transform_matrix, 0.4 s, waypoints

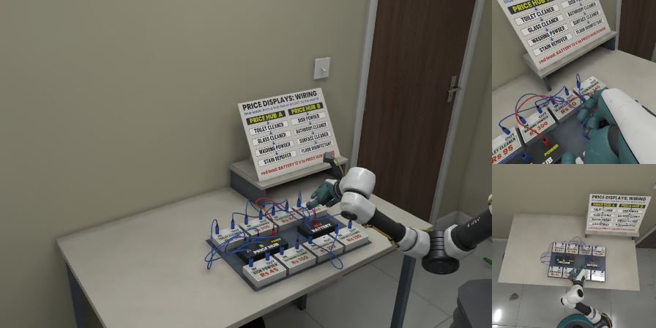R 487 -466 201, 69 -11 -71, -24 -97 -8, 28, tips 16 17 107, 16 77 108, 6 43 74, -10 40 66, -21 39 59. Base. Camera 563 781 899, 8 -90 -42, -99 -10 2
matrix: 0.681 -0.240 0.692 0.487 -0.228 -0.967 -0.112 -0.466 0.696 -0.081 -0.713 0.201; gripper: 0.028; thumb: 0.016 0.017 0.107; index: 0.016 0.077 0.108; middle: 0.006 0.043 0.074; ring: -0.010 0.040 0.066; little: -0.021 0.039 0.059
base: 0.000 0.000 0.000

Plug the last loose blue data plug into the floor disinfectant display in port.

matrix: 0.671 -0.113 0.733 0.511 -0.171 -0.985 0.004 -0.445 0.722 -0.128 -0.680 0.241
